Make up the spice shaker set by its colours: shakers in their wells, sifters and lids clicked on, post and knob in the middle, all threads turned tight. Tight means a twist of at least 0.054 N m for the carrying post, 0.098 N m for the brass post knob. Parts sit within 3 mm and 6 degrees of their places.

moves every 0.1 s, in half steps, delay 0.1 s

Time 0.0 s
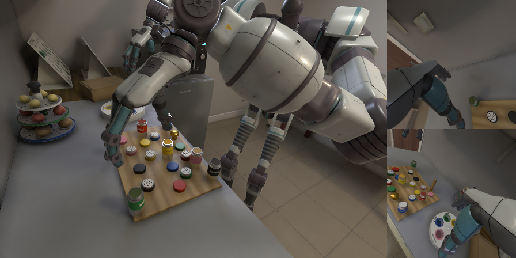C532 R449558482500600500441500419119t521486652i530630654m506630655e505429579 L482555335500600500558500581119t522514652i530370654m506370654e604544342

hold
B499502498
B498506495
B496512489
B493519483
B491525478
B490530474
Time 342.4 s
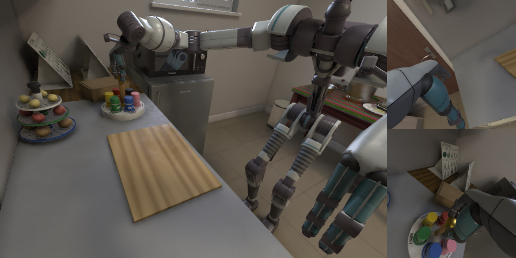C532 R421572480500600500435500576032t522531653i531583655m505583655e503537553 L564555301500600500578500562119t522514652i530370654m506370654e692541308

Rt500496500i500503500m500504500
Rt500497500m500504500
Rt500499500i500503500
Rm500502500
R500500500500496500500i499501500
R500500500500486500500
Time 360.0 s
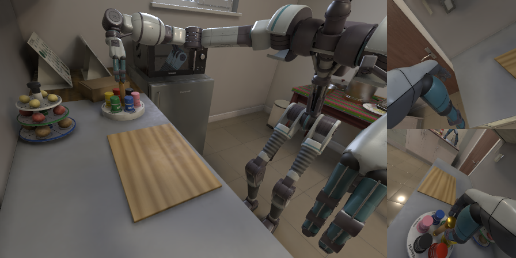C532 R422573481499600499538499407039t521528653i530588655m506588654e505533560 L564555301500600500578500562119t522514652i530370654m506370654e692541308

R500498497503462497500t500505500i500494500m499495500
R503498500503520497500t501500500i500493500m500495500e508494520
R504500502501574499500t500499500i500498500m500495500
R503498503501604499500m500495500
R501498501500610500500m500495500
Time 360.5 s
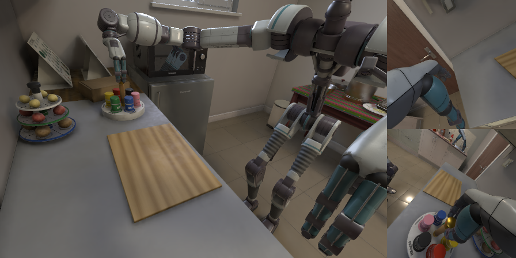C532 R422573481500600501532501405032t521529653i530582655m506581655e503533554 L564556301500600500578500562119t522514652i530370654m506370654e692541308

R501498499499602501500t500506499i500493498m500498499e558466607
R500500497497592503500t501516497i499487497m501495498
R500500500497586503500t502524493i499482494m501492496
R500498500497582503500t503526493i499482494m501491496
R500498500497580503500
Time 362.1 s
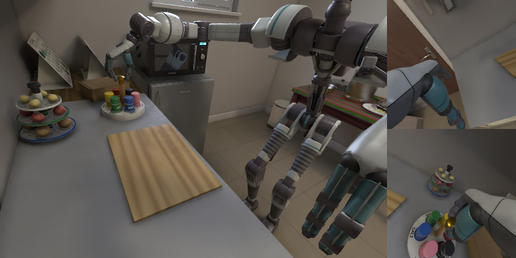C532 R422573480500600500407500462028t521532653i530580655m506581654e517524581 L564556301500600500578500562119t522514652i530370654m506370654e692541308

R501498501500502500500
hold
hold
R501498501500534500500e492498491
R500498500500568500500
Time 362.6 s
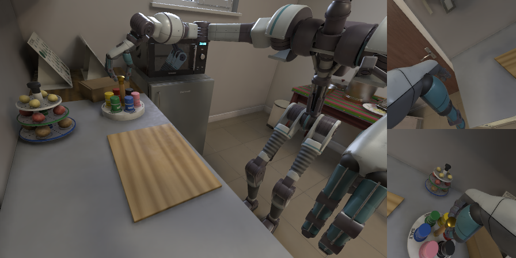C532 R422573480500600500407500464028t521532653i530580655m506581654e517525581 L564555301500600500578500562119t522514652i530370654m506370654e692541308

R500498500501586501500
R500498500501580501500
R500498500503554500500
R500498500503524500500
hold
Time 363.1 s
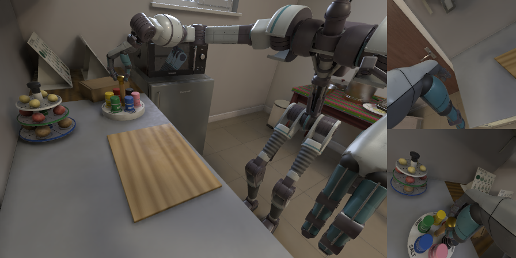C532 R421573480500600499402500521028t522532653i530580655m506580654e512529572 L564556301501600500578500562119t522514652i530370654m506370654e692541308

R501498501500502500500t502517496i500485496m500494498
Rt502516496i500486496
Rt502519495i499484495
Rt501516496i499486496
hold
hold
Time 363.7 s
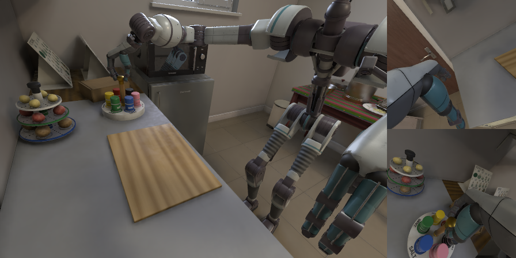C532 R421573480500600500403500524028t522532653i531581655m506581655e511530571 L564555301500600500578500562119t522514652i530370654m506370654e692541308

R501498499500534500500
R500500500500568500500
R500500497501586499500t501518496i499485496
R500500497503582500500t501514497i499488497m500495499e463526417
R500500497503554500500t501505499i500496499m500498499
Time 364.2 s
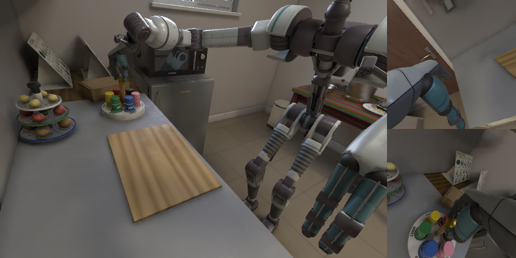C532 R421573480500600499423501564028t521532653i531580655m506581655e506535561 L564555301501600500578500562119t522514652i530370654m506370654e692541308

R501498499503524500500t501500500i500501500m500501500
Rt501500500
Rt501499500i500501500m500501500
hold
R500500500500498500500t500497500i500503500m500503500
Rt500496500i499506499m500506499
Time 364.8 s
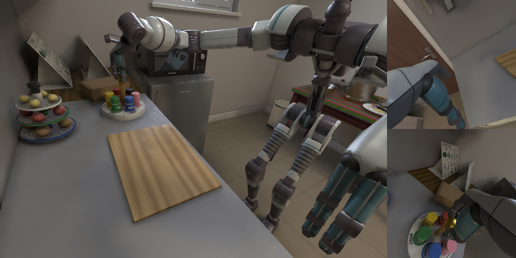C532 R421573480500600500435500576032t522530653i531583656m505583655e503536554 L564555301500600500578500562119t522514652i530370654m506370654e692541308

Rt500497500m501506499
R500500500t500499500i499503499m500503500
R500500500500498500500t500501500i499500500
R500500500500494500500i500499500m500499500
R500500500500472500500
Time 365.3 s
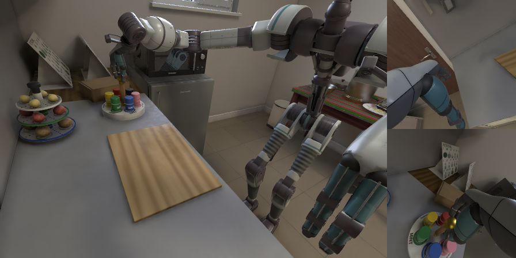C532 R421573480500600500434500575041t521527653i530589654m506589655e503536554 L564555301500600500578500562119t522514652i530370654m506370654e692541308

R501500499500434500500
R503500500500404500500
R503498503497392500500
R504498502497392500500
R503498500497396500500
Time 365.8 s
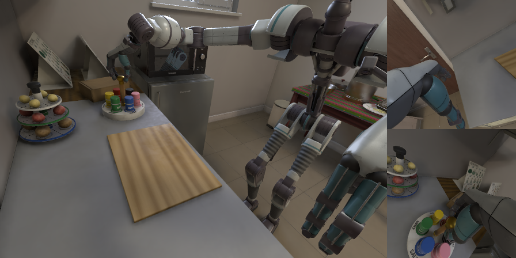C532 R422573480500600501404500526040t522528653i530588655m506588654e510531569 L564555301500600500578500562119t522514652i530370654m506370654e692541308

R501498499497402500500
R499498501496412501500e525468539
R500498503496418501500
R500498503496422498500
R501500501496422498500
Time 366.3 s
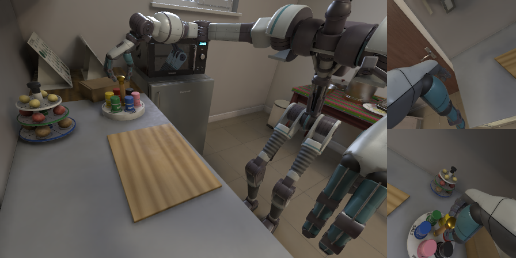C532 R422573480500600501415500447040t522528653i530588655m506588654e518523581 L564555301500600500578500562119t522514652i530370654m506370654e692541308

R499500501497422500500
R499500501499420499500
R500500500499418499500e468524454
R500500500499414499500
R499500501500406500500
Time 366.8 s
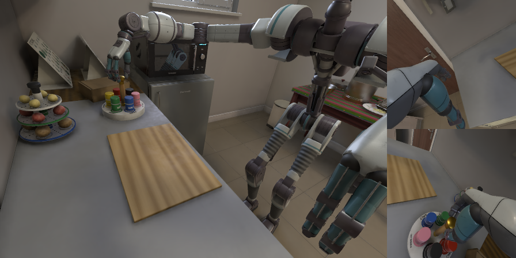C532 R422573481500600500468500405040t522528653i530588655m506588654e514527576 L564555301500600500578500562119t522514652i530370654m506370654e692541308

R500502500501396499500
R499500499500392497500
R499500499500400497500t500502500i500498500m500498500
R500500497503436497500t500504500i500495500m500495500e462494415
R501498499504482499500t500504500
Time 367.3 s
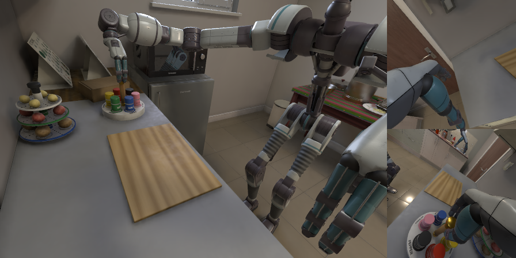C532 R422573481499600498551499414039t522528653i530587654m506588654e502534552 L564555301501600500578500562119t522514652i530370654m506370654e692541308

R501498501504540499500t500499500i500495500m500495500
R503500500501584499500i500495500m500495500
R503498500500604500500i500501500m500495500
R503496500499598501500t500501500i500499500m499500500e555470612
R501498499497562503500t501511498i499493498m500497498
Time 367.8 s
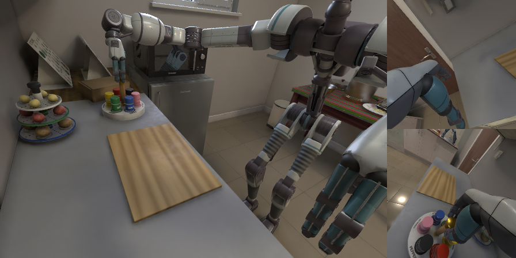C532 R422573481501600501518501402032t521529653i530582655m506581655e507533562 L564555301500600500578500562119t522514652i530370654m506370654e692541308

R500498500496526501500t501521495i499486496m500494497
Rt502525493i499483494m501491496
Rt502517496i500489497m501494498
Rt502518496i500488497m501493498
Rt502521494i500487496
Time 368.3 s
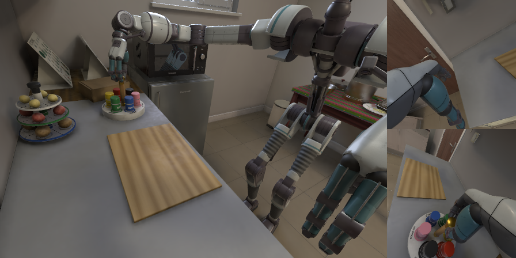C532 R422573481500600500490500401028t522532653i530580654m506581654e511529571 L564555301500600500578500562119t522514652i530370654m506370654e692541308

Rt502523493i499485495m500491497
hold
R500500500500502500500
R499500499500522500500
R497500500500552500500
R499500501500572500500
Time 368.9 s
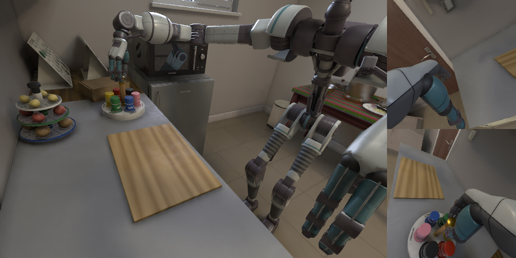C532 R422573481501600500480500402027t522533652i530580654m505581654e512529573 L564555301500600500578500562119t522514652i530370654m506370654e692541308

R499498501499578501500
R499498501500562503500
R499498501500534503500
hold
hold
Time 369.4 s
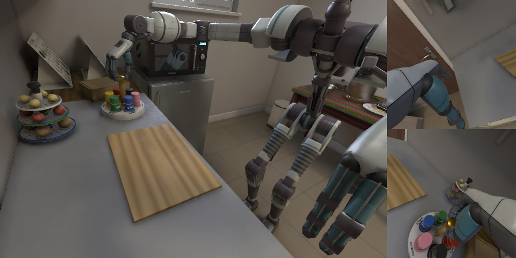C532 R422573481500600500437500422027t519533652i530579654m505582655e518524581 L564555301500600500578500562119t522514652i530370654m506370654e692541308

R500498500500502500500
hold
hold
Rt506523494
hold
hold
R500496500
Rt507523494
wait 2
R499496501500514500500
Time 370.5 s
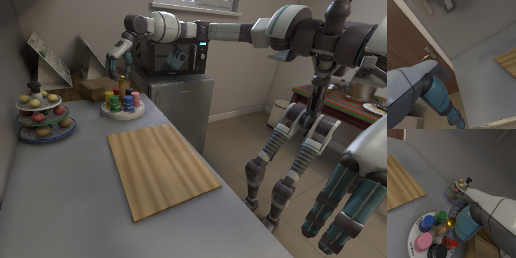C532 R422573481500600500437500422027t519533652i530579654m505582655e518524581 L564555301500600500578500562119t522514652i530370654m506370654e692541308

R499496501500528500500
R497496503500534500500t508523493
R499496501500532500500
R499496501500524500500t510523493
hold
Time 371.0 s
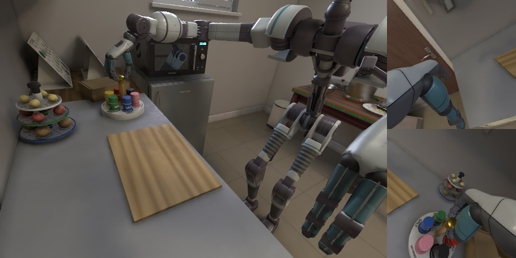C532 R421573481501600500422500438027t518533652i531578654m505582655e518523582 L564555301500600500578500562119t522514652i530370654m506370654e692541308

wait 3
Rt505512497i499493498m500495498
Rt499500500i500499500m500499500
Rt500499500i500501500m500501500
R501498501
Rt501500500i500501500m500501500
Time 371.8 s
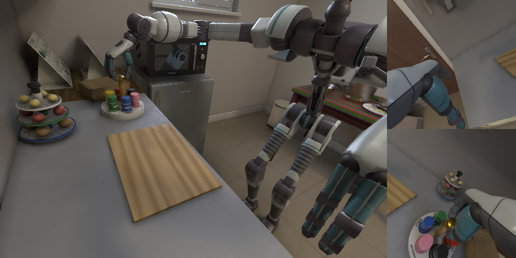C532 R421573481500600500420500440030t519531653i531580654m505583655e518523582 L564555301500600500578500562119t522514652i530370654m506370654e692541308

Rt500499500i500501500m500501500
Rt500495500i500505500m500505500
Rt501494500i499509500m501507499
Rt502497500i499508500m501505499
Rt502499501i499504500
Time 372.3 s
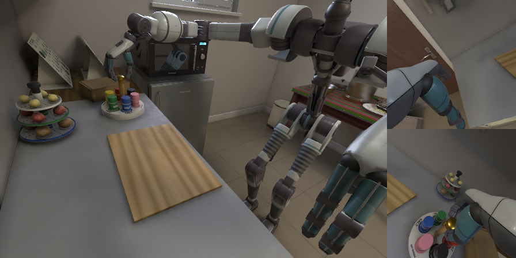C532 R422573481500600500420500440042t520526653i530588654m506590655e518523582 L564555301500600500578500562119t522514652i530370654m506370654e692541308

R500494500t501499501i500502500m500502500
R503484500t501495500i500505500m500505500
R515468505500506500500t500492500i500508500m500508500
R536454513500516500500t500490500i500510500m500510500
R557450521500524500500t500489500i500511500m500510500
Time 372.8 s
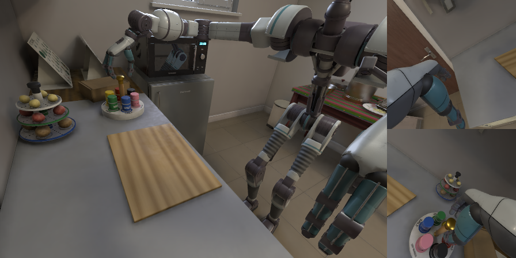C532 R423569482500600500418500442057t521520653i530596655m506597654e519522583 L564556301501600500578500562119t522514652i530370654m506370654e692541308

R571458524500530500500t500489500i500511500m500510500
R573470525500532500500t500488500i500511500m500511500
R563478521500528500500
R548486516501520499500i500504500
R531492510
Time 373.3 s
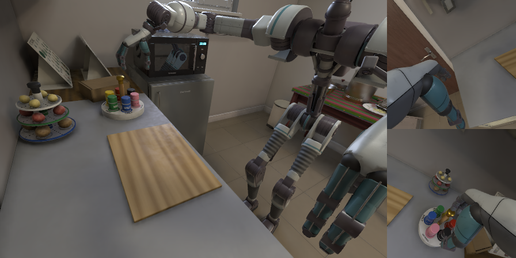C532 R440560487499600500407499464088t521504653i530612655m506612654e528512593 L565555301500600500578500562119t522514652i530370654m506370654e692541308

R515496505
R504498502499500499500
hold
hold
R500500500
